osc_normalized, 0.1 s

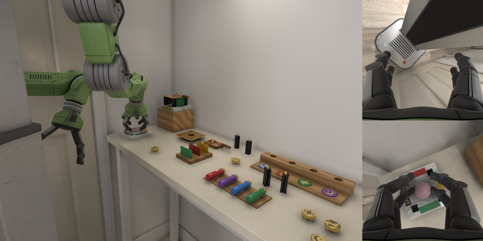R 513 -29 46, 46 32 -83, 58 -81 0, 30, tips 18 -23 147, 18 22 146, -18 24 147, -18 -24 147. L 115 30 50, -53 2 -85, -65 64 41, 126, tips 18 74 147, 18 -74 147, -18 -74 147, -18 74 147. Base. Camera -425 -572 370, 91 31 -27, 32 -95 1

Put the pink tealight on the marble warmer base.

[0.002, 0.001, -0.005, -0.005, 0.016, 0.001, 0.54, 0.000, 0.000, 0.000, 0.000, 0.000, 0.000, 0.000, 0.000, 0.000, 0.000, 0.000, 0.000, 0.000, 0.000, 0.000, 0.000, 0.000, 0.000, -1.00, 0.000, 0.000, 0.000, 0.000, 0.000, 0.000, 0.000, 0.000, 0.000, 0.000, 0.000, 0.000, 0.000, 0.000, 0.000]
